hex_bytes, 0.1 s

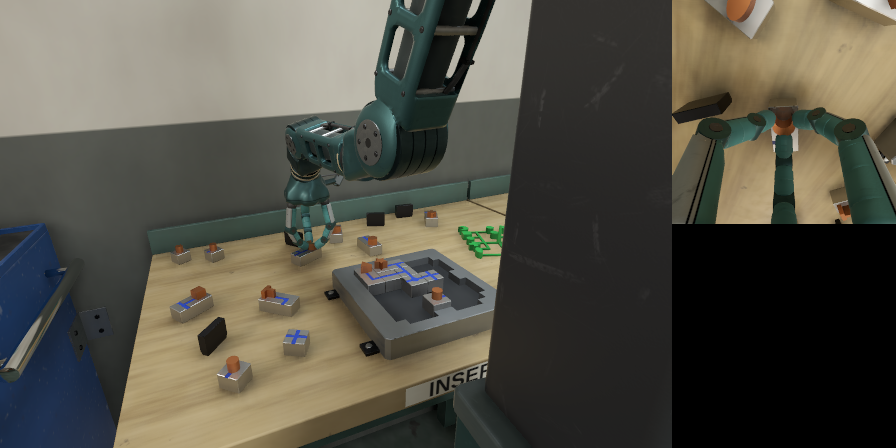R -71 324 755, 0 100 0, 22 0 -98, 18, tips 0 -18 152, 16 9 152, -13 7 152. Base. Camera 366, -2 36 93, 100 5 0

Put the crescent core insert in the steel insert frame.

7FF7FF77D800800800FCC80081B7F07E07EC7E28217E97E4800800800
